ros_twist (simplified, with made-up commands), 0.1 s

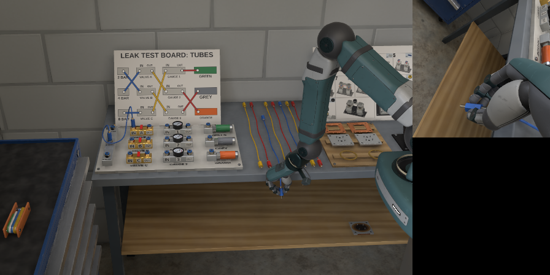R 340 -322 756, -25 -25 -93, 93 -33 -17, 8, tips 15 34 124, 24 56 125, 6 59 125. Base. Camera 686 1036 1797, -6 -85 -52, -100 6 0

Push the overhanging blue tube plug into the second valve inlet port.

twist: {linear: {x: 0.000, y: 0.000, z: 0.000}, angular: {x: 0.00, y: 0.00, z: 0.00}}
gripper: {position: 0.000}
thumb: {thumb_x: 0.002, thumb_y: 0.012, thumb_z: -0.004}
index: {index_x: -0.002, index_y: -0.015, index_z: 0.003}
middle: {middle_x: 0.000, middle_y: 0.000, middle_z: 0.000}
cmd_vel: {linear: {x: 0.000, y: 0.000}, angular: {z: 0.00}}
